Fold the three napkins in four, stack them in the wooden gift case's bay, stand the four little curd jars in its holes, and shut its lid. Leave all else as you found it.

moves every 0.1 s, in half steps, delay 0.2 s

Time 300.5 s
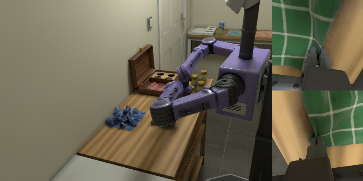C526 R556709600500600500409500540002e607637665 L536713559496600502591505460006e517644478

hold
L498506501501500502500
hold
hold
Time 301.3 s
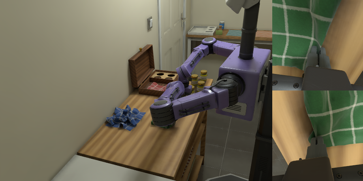C526 R556708600500600500409500540002e607637665 L536713559493600503591507460006e517644478

R490476506 L494470501500500496490
R487468505 L492458502499500494500
R485462506 L490448503497500495500
R482456508e499480498 L487442505497500495500
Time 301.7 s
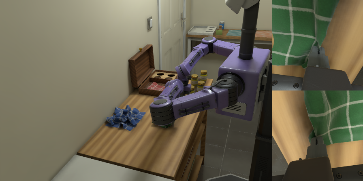C526 R555705600500600500409500540002e607635665 L535709559496600503592505460002e517642477

R478450510e498478497 L483436507497502495500
R476446511e497474495 L479436507497502495500
R473444513e497472495 L475436509
R471444514502500499500e492472490 L472436511498500497500
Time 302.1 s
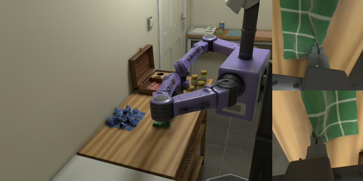C526 R552698602500600500409500540002e607632664 L533699560498600501591502460002e517637477

R468444516e492474490 L470438512
R466444517 L466440512
R464444518 L464440513
R462444519 L460442515e498482513
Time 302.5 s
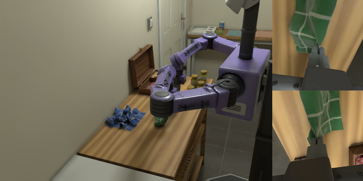C526 R548690604500600500409500541002e606628663 L529691561500600500591500459002e516634478

R461444520 L459444516
R457448522 L455450518
R454454523 L451454518500500500500
R447462525e480492481 L445462521
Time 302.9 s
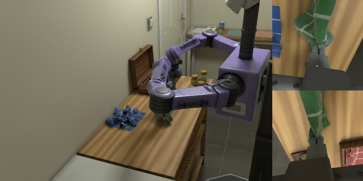C526 R541680607500600500409500540002e605623661 L522681564500600500591500460002e516630481

R444472527 L442472523
R442482528 L440482524
R445492528 L442492523
R450498525 L447498520e494504526
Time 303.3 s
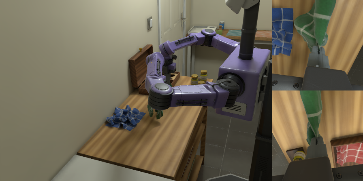C526 R533675610500600500409500540002e602622659 L515676568501600500591499460002e515628483

R457502522 L455500518e495506523
R466502517 L464500513e495510516
R474502515 L474500510
L482500505
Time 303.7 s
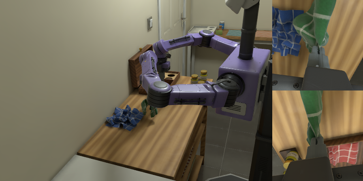C526 R525674614500600500409500540002e598622655 L506675571501600500591499460002e514628488

hold
hold
L499502498
hold
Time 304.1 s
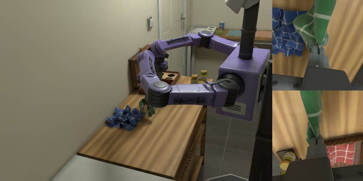C526 R523674615500600500409500540002e597623654 L504675572501600500591500459002e514628489

hold
hold
hold
hold
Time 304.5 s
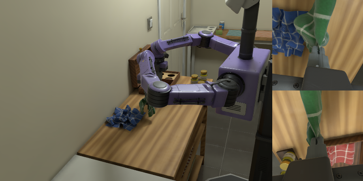C526 R523674615500600500409500540002e597623654 L504675572500600500591500459002e514628489

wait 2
L499502498497500502500
R500502504502500499500 L499502498493500504500
L499502498489500504500
R502502503503500498500 L499502498485500506500
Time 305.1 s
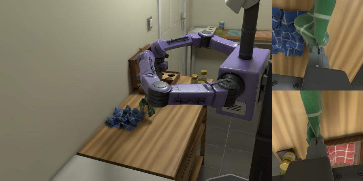C526 R523674615500600500409500540002e597623654 L504675572500600499591500459002e514628490

R502502503 L501500497482500508500
R502502503505500497500 L501500497478500510500
L501500497476500511500
R502502503506500499500 L501500497476500511500
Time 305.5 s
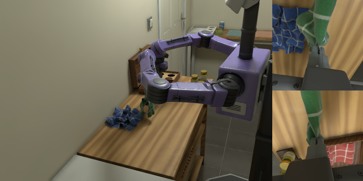C526 R523674615501600501408500540002e597622653 L504675572496599491591499459002e514625494

L499500498478500510500
R501502502506500499500 L499500498479500512500
R501502502 L498500497483500510500
L501500497486500508500
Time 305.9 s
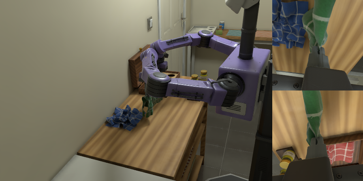C526 R523674615501600503408500540002e596622653 L504675572492598480591499459002e514622498

hold
hold
hold
hold
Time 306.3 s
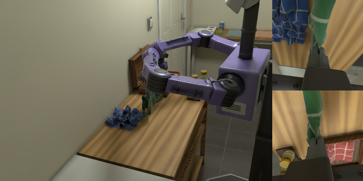C526 R523675615502600505408500540002e596621652 L504675572488596474591500459002e515619502

hold
R505506502 L503506496
R511512499502502499500 L507512496
R518518495e505510509 L514518492e497512495
R525522491503502501500e510512513 L522522490499498503500e497514490
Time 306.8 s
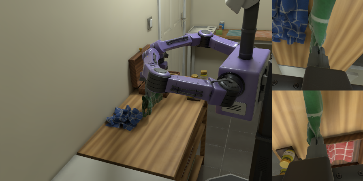C526 R523675615502600505408500540002e596621652 L504675572488596473591500459002e515619503

R530526488504500503500 L529526486500500504500
R536528487503500505500 L536528482501498506500
R540528485503500505500 L539528480502500508500
R541528484504500507500 L540528482502500508500
